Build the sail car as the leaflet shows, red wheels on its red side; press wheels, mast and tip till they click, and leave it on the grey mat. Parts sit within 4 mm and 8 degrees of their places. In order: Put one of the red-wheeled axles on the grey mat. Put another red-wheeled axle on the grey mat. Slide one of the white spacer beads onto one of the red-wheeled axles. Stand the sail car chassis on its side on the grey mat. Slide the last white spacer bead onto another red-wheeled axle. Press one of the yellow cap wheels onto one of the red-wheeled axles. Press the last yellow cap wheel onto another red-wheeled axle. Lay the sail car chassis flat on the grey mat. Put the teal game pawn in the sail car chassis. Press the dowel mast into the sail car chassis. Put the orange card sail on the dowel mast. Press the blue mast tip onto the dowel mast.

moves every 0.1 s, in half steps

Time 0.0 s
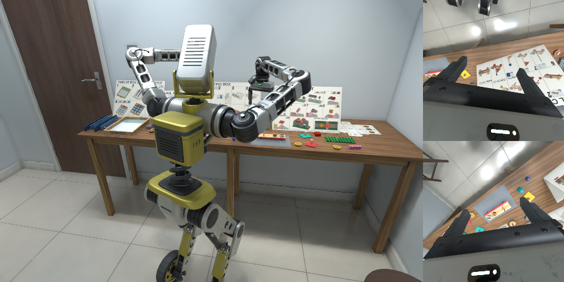C526 R560599560500600500418500558110e582554492 L473590577500600500418500558110e402535565

hold
R500496500 L500496500
R500486500e500486500 L500486500e500486500
R500472500e500472500 L500472500e500470500
R500460500e500460500 L500460500e500460500
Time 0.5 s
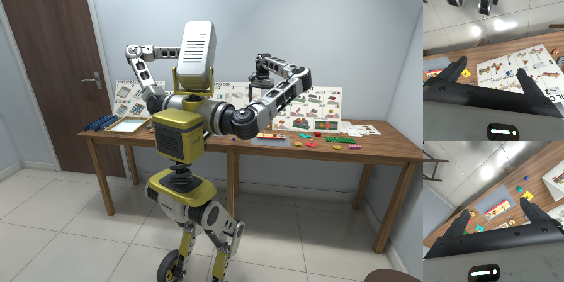C526 R560594560500600500418500558110e582551492 L473585577500600500418500558110e402532564

R500452500e498456500 L500452500e500456498
R500450500e498454500 L500448500e500456498
R500454500e500458500 L500454500e500458500
R500456500e500458500 L500458500e500458500
R500458500e500458500 L500460500e500458500
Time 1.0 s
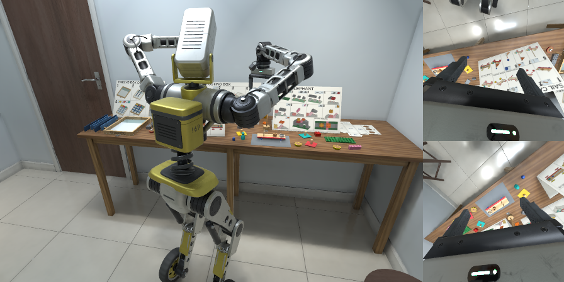C526 R560582560500600500418500558110e582539492 L473573577500600500418500558110e402520564

R500460500e500458500 L500460500e500458500
R500462500e500460500 L500462500e500460500
R500462500e500462500 L500462500e500462500
R500462500e500462500 L500462500e500462500
R500462500e500462500 L500462500e500462500
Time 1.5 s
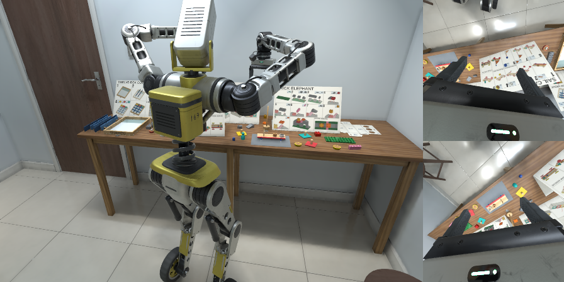C526 R560570560500600500418500558110e582528492 L473561577500600500418500558110e402509564

R500462500e500462500 L500462500e500462500
R500466500e500462500 L500466500e500462502
R500474500e504464501 L500474500e499462504
R500488500 L500486500
hold
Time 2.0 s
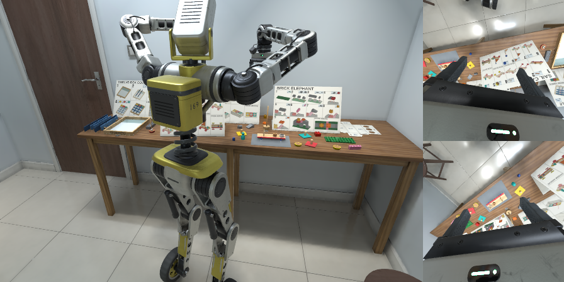C526 R559564560500600500418500558110e582519492 L473555577500600500418500558110e402500565

L500500500
hold
hold
R500498500 L475522516500492500460
L449548533500484500460
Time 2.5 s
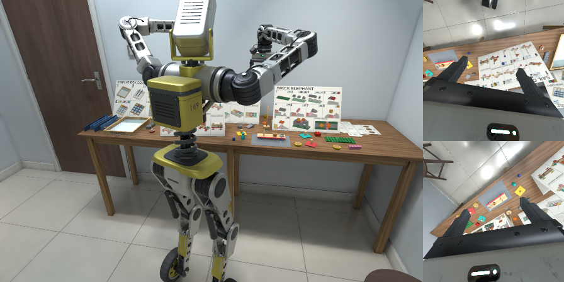C526 R560564560500600500418500558110e582519492 L470558579500600500416500555092e400502565

L433564542500478500460
L429568544500476500460
L426568545500476500460
L425568545500476500482
L424568547502476502500
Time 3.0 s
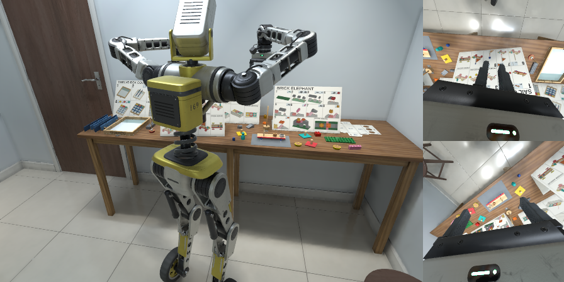C526 R560564560500600500418500558110e582519492 L450577591501600499406501535022e383523566

L425568545502476502500
L431564542502478502500
Re500500502 L437562541500478500500e489664494
L435562541500478502500e495624481
L425566543500476502500e488578465
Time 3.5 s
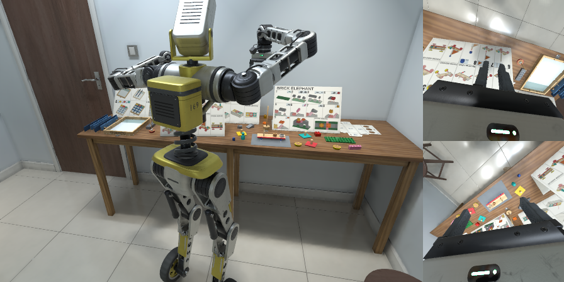C526 R560564560500600500418500558110e582519492 L432594603501600499401501514022e376561564

L423568545502476502500e481542460
L422570547502474502500e480518464
L422568549502474502500
L424568549502476502500
L424568547502476502500
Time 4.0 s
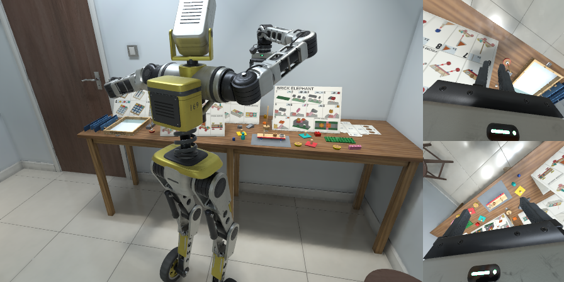C526 R560564560500600500418500558110e582519492 L411614615500600500400500491022e373569555

L424568547502476500500
L426568547502476500500
L426566545500476500500
L438552539502480500500
L456536530502486502500
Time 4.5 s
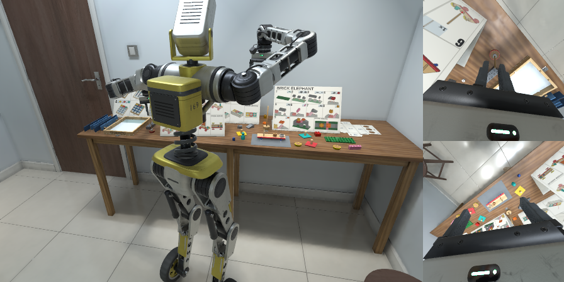C526 R560564560500600500418500558110e582519492 L393631625500600500404500471022e374571556

L474518518502492502500
L490506508
hold
hold
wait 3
L502516502
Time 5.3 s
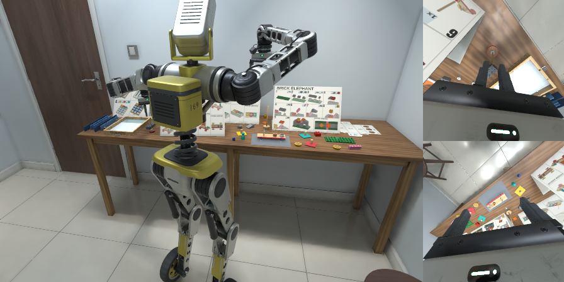C526 R560564560500600500418500558110e582519492 L391632627500600500405500469022e374570557

L501534504
L501542504
L502544502
L500536500
L500526500
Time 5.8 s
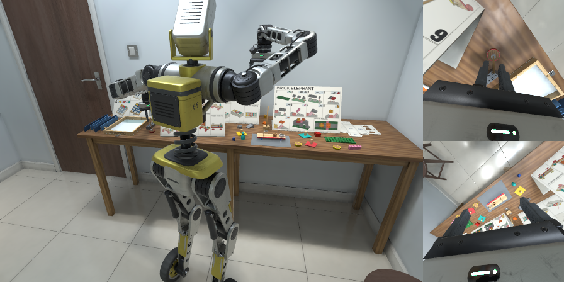C526 R560564560500600500418500558110e582519492 L391643628500600500405500469022e376573559

hold
L500504500
hold
L500500500500500500478
hold
hold
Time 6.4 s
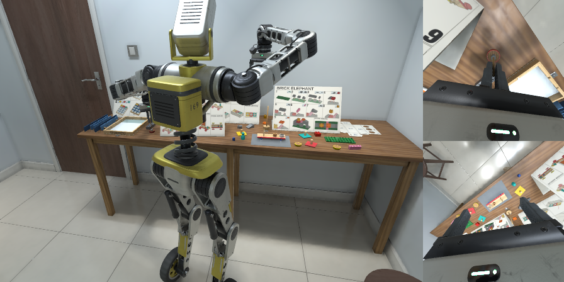C526 R560564560500600500418500558110e582519492 L391644628500600500405500469004e377574559

hold
hold
hold
L500468500
L500436500
L500420500e487470495
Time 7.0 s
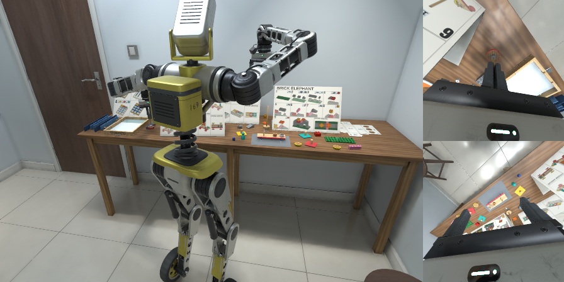C526 R560564560500600500418500558110e582519492 L391635628500600500405500469004e375570558

L500422498
L500440500
L500462500
L500480500
hold
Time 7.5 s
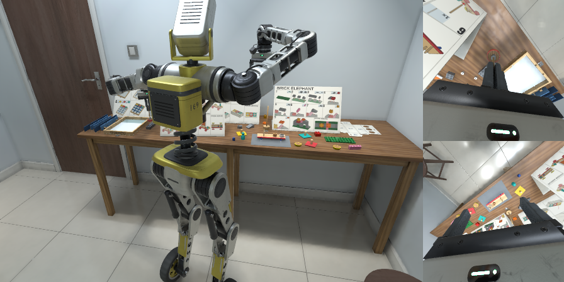C526 R560564560500600500418500558110e582519492 L391623628500600500405500469004e374567558

hold
hold
B500500503
B500500510
B500500522
L496502499 B500500534
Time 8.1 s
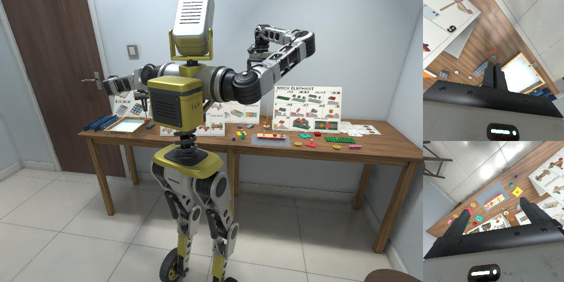C526 R556564564500600500416500554110e582519495 L384623624500600500407500464004e371566555

R498500502 B500500544
B500500553
L498500498 B500500562
R498500500 B500500568
B500500573
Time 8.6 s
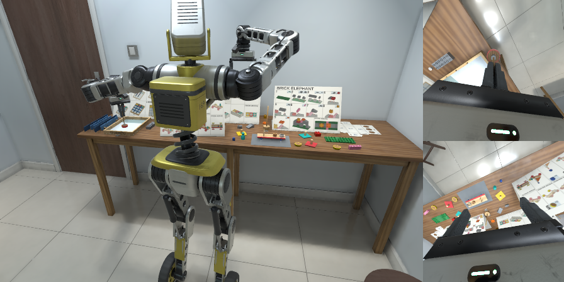C526 R534564580500600500406500534110e575519518 L353623600500600500417500444004e357567531

B500500576
B500500578
B500500577
B500500575
B500500571
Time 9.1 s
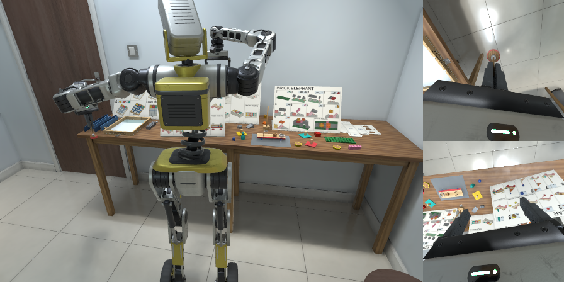C526 R501564593500600500400500505110e559519546 L322623560500600500436500423004e346567495

B500500565
B500500558
B500500550
B500500540
L502500502 B500500529
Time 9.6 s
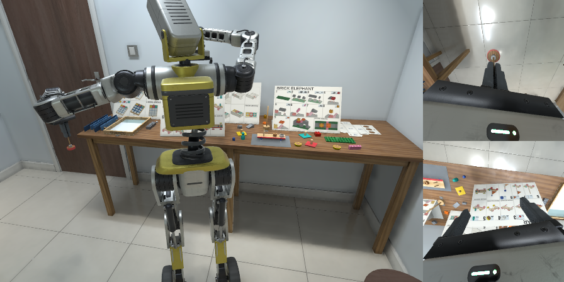C526 R478564596500600500401500486110e542519562 L309623530500600500452500412004e345567468

R502500500 B500500517
R504500501 L501498504 B501500508
B507500510
B519500523
R495502503 L498502500 B532501540
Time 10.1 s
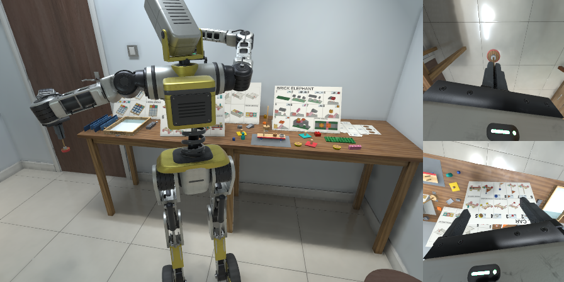C526 R470563601500600500402500479110e537519570 L305623524499600500459500409004e345567464

B542502553
L498504500 B549503563
L498502498 B553503568
R498500500 B554503569
B551503566
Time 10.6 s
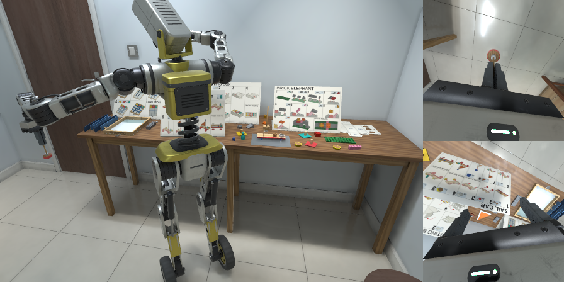C526 R431564624500600500410500456110e505519608 L291623508500600500482500402004e344567460

B545503559
B537502548
R502498498 B526501534
L502498500 B514501518
R504498499 L502498500
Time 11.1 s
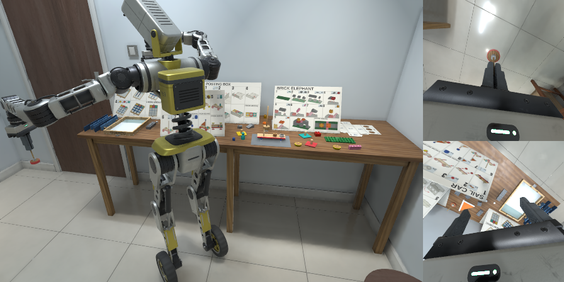C526 R408564632500600500417500444110e479519629 L284624498500600500495500400004e344567457

R504498499 L502498502
hold
hold
hold
hold
hold
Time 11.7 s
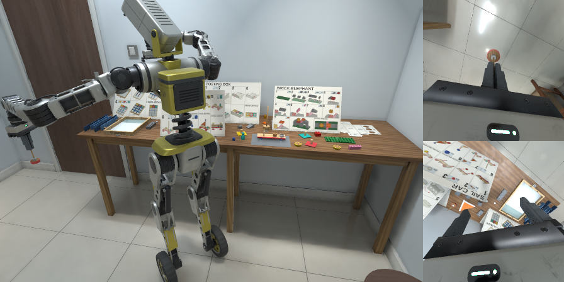C526 R409564631500600500417500445110e480519628 L285623499500600500495500400004e344567457

R518526524504512499460
R536552545509526498460
R548566560509534496460
R551570564509536496460
R551574564511538496470
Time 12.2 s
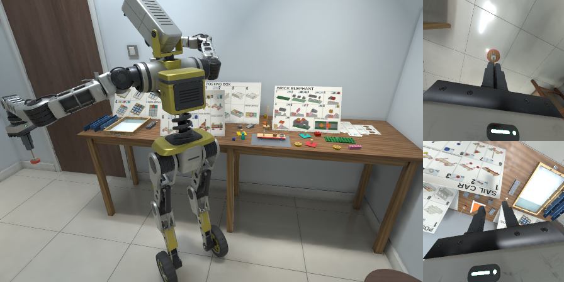C526 R418577643504600506406505465030e488525632 L285623499500600500495500400004e344567457

R553572565513538494500
R553572565511538494500
R553572565511538496500e521526508
R553572565513538496500e519522506
R553572565513536496500
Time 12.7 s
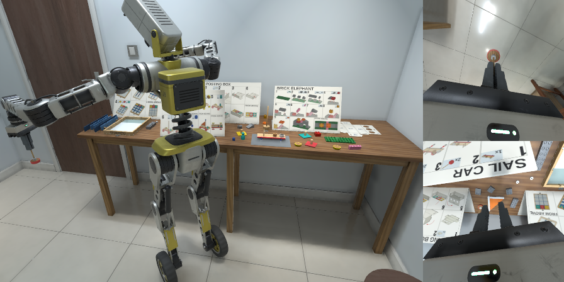C526 R432597661512598514401512502022e494532634 L285623499500600500495500400004e344567457

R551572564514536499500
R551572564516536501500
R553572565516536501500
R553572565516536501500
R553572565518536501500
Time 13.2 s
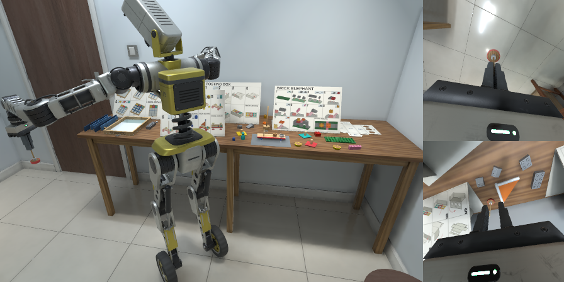C526 R446617679518596523408509537022e497542636 L285623499500600500495500400004e344567457

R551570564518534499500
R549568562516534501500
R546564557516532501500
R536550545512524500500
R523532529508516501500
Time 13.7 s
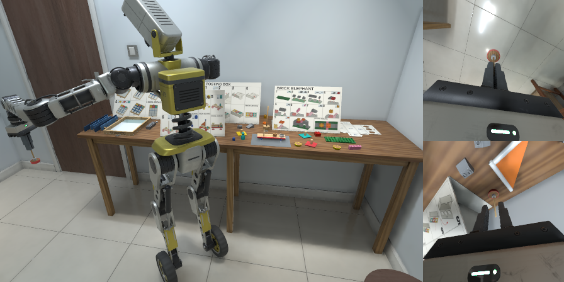C526 R459635695526592529423502564022e494553636 L285623499500600500495500400004e344567457

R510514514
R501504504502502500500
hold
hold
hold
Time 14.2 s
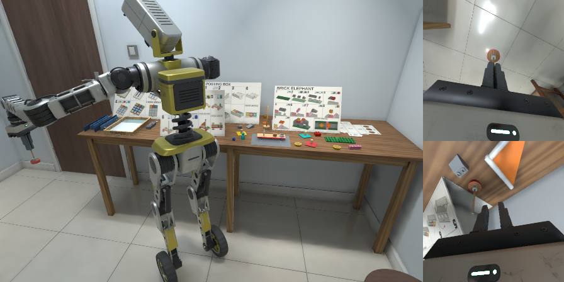C526 R460637697527591530425500567022e493555636 L285623499500600500495500400004e344567457

hold
hold
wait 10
R501500492500522500500
R503500484500546500500
R502500478500558500500
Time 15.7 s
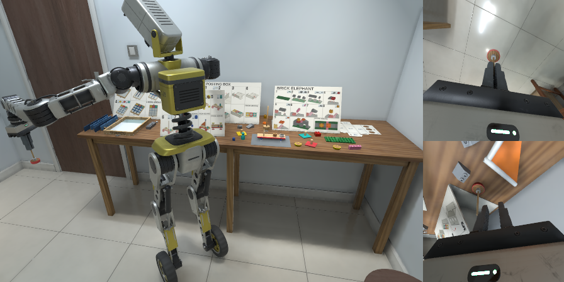C526 R461637695533591524442500581022e490556636 L285623499500600500495500400004e344567457

R500500476500562500500
R500500476500564500500
R500502476500560500500
R499500482500546500500
R500500488500532500500
